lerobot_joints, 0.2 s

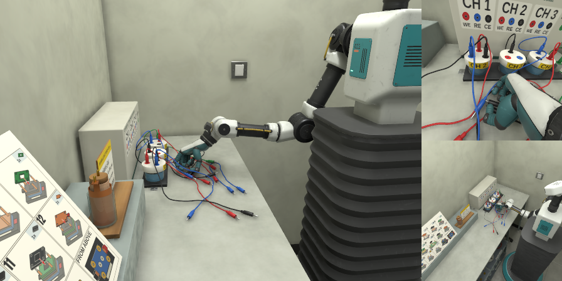R joints 15 5 81 15 -52 30, 569 -226 15, 19 45 -87, 92 -40 0, 13, tips 17 27 107, 18 67 108, 6 43 75, -10 40 66, -21 39 59. Torso joints 452. Base. Camera 599 842 512, -11 -94 -33, -99 12 0
{"j1.pos": 15.3, "j2.pos": 5.5, "j3.pos": 81.3, "j4.pos": 14.6, "j5.pos": -51.8, "j6.pos": 29.7, "grip.pos": 13, "thumb_x.pos": 17.1, "thumb_y.pos": 27.3, "thumb_z.pos": 106.7, "index_x.pos": 17.6, "index_y.pos": 66.8, "index_z.pos": 107.9, "middle_x.pos": 6.4, "middle_y.pos": 43.3, "middle_z.pos": 74.6, "ring_x.pos": -9.9, "ring_y.pos": 40.0, "ring_z.pos": 66.3, "little_x.pos": -21.5, "little_y.pos": 38.9, "little_z.pos": 59.5, "t1.pos": 452.1, "forward.pos": 0.0, "left.pos": 0.0, "turn_left.pos": 0.0}

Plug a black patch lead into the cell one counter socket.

{"j1.pos": 15.1, "j2.pos": 11.3, "j3.pos": 84.4, "j4.pos": 20.3, "j5.pos": -54.8, "j6.pos": 30.0, "grip.pos": 25, "thumb_x.pos": 16.1, "thumb_y.pos": 16.8, "thumb_z.pos": 109.8, "index_x.pos": 16.1, "index_y.pos": 78.3, "index_z.pos": 111.9, "middle_x.pos": 6.3, "middle_y.pos": 43.4, "middle_z.pos": 74.5, "ring_x.pos": -10.0, "ring_y.pos": 40.1, "ring_z.pos": 66.5, "little_x.pos": -20.9, "little_y.pos": 38.8, "little_z.pos": 58.9, "t1.pos": 452.1, "forward.pos": 0.0, "left.pos": 0.0, "turn_left.pos": 0.0}
